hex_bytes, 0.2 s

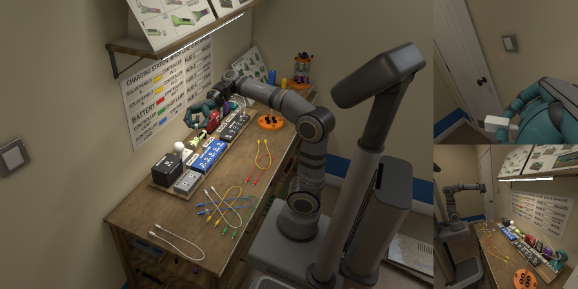R -66 518 775, -7 50 -87, -100 0 8, 1, tips 12 28 91, 16 46 93, 5 38 52. Base. Camera 1002, 0 60 80, 100 0 0

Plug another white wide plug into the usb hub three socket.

800800800800800800FFF800800800800800800800800800800800800
